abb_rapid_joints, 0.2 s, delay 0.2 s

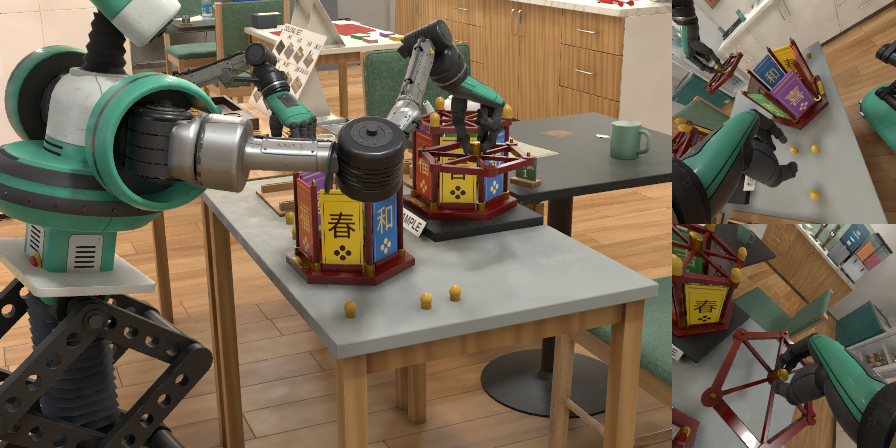R joints 92 42 -59 87 53 -86 44, 661 -221 992, 1 0 -100, 99 -13 1, 13, tips 16 32 124, 24 61 125, 6 60 125, -11 43 56, -22 42 51. L joints 75 54 -52 102 102 -80 -41, 500 152 916, -1 0 -100, -11 99 0, 20, tips 15 -23 124, 15 -71 126, 6 -44 74, -10 -41 66, -22 -39 60. Torso joints 177. Base. Camera -449 -1445 1398, 52 79 -32, 83 -56 -3
T_ROB_R: MoveAbsJ [92.0,42.0,-59.4,86.8,53.1,-86.3,43.7], vmax, fine, tool0;
T_ROB_R: g_MoveTo 13.3;
T_ROB_R: Set_thumb [15.5,32.2,124.3];
T_ROB_R: Set_index [23.6,60.8,124.9];
T_ROB_R: Set_middle [6.2,60.2,125.2];
T_ROB_R: Set_ring [-10.5,42.8,55.6];
T_ROB_R: Set_little [-22.0,41.6,50.5];
T_ROB_L: MoveAbsJ [74.9,53.6,-52.0,102.2,101.7,-80.2,-40.7], vmax, fine, tool0;
T_ROB_L: g_MoveTo 20.0;
T_ROB_L: Set_thumb [15.2,-22.5,124.1];
T_ROB_L: Set_index [15.2,-71.2,125.5];
T_ROB_L: Set_middle [5.8,-43.8,74.3];
T_ROB_L: Set_ring [-9.6,-40.5,65.5];
T_ROB_L: Set_little [-21.5,-39.3,59.6];
Set_torso [176.8];
Set_base [0.0,0.0,0.0];

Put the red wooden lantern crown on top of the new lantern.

T_ROB_R: MoveAbsJ [92.8,42.7,-56.7,104.3,57.6,-96.4,51.6], vmax, fine, tool0;
T_ROB_R: g_MoveTo 0.0;
T_ROB_R: Set_thumb [17.5,52.1,117.3];
T_ROB_R: Set_index [22.0,51.7,121.9];
T_ROB_R: Set_middle [5.5,51.1,120.8];
T_ROB_R: Set_ring [-10.7,43.0,55.3];
T_ROB_R: Set_little [-21.6,41.5,50.6];
T_ROB_L: MoveAbsJ [74.9,53.6,-52.0,102.3,101.7,-80.2,-40.6], vmax, fine, tool0;
T_ROB_L: g_MoveTo 20.1;
T_ROB_L: Set_thumb [15.3,-22.4,124.1];
T_ROB_L: Set_index [14.9,-71.4,125.5];
T_ROB_L: Set_middle [6.2,-43.5,73.9];
T_ROB_L: Set_ring [-9.7,-40.7,64.8];
T_ROB_L: Set_little [-21.4,-39.3,59.7];
